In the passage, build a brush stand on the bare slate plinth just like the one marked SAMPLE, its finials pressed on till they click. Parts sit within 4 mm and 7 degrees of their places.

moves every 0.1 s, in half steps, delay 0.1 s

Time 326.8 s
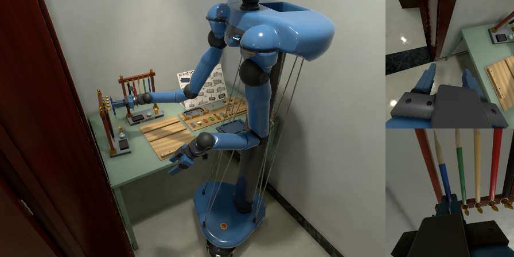C538 R370697565407500464536500407010e499673566 L476699431434575508500489599062e582679463

hold
R492500497
R483500494
R477500490
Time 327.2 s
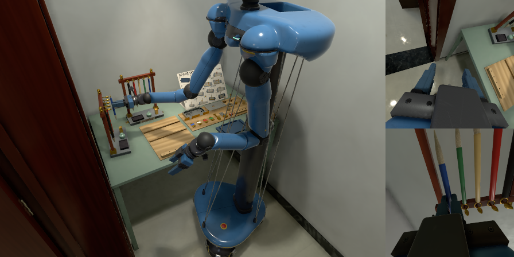C538 R370697565407500464536500407010e498673566 L476699431434575508500489599062e582679463

R473500489
R468500487
R473502489
R481504494
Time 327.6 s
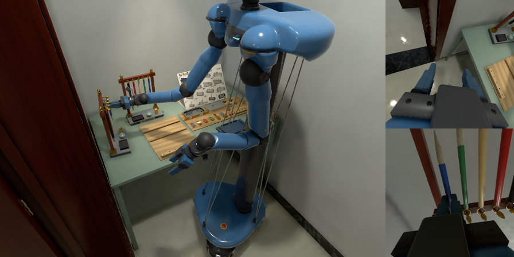C538 R363697562407500464536500407010e490669567 L476699431434575508500489599062e582679463

R492504497
R498504498
R500504500
hold
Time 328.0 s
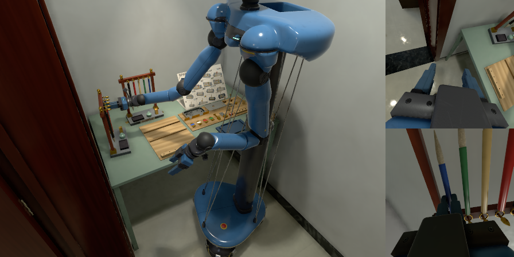C538 R361698561407500464536500407010e488667567 L476699431434575508500489599062e582679463

hold
hold
R502500500500500500518
hold
hold
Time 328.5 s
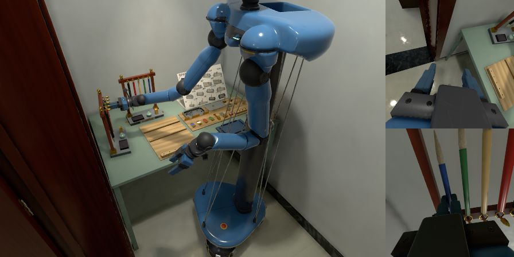C538 R361698561407500464536500407012e488668567 L476699431434575508500489599062e582679463

R500500500
hold
hold
R506500501
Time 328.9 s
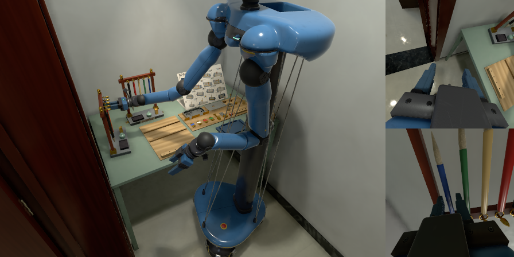C538 R361698561407500464536500407028e488667567 L476699431434575508500489599062e582679463

R517498506
R530498513
R542498516
R555500520
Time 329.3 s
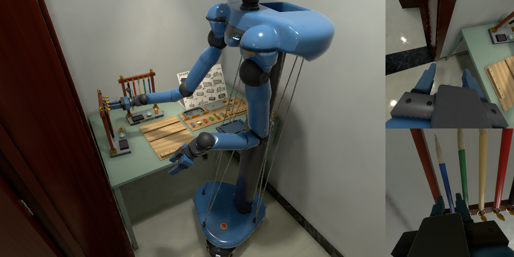C538 R367698564407500464536500407028e495672567 L476699431434575508500489599062e582679463

R567498525
R575498528
R578500530
R576500530
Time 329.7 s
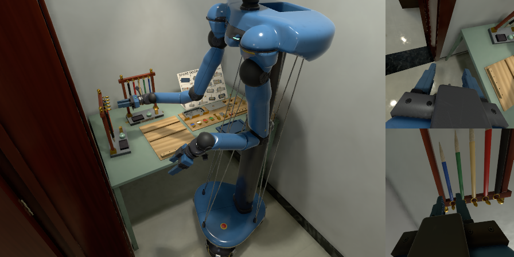C538 R383699570407501464536500407028e511678565 L476699431434575508500489599062e582679463

R576500530
R559500522
R527498509
hold
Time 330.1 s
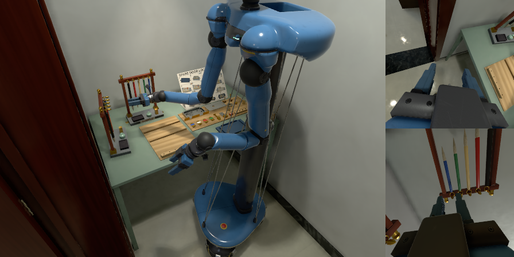C538 R395698574407500464536500407028e521680563 L477698431434575508500489599062e582679463

hold
hold
hold
hold
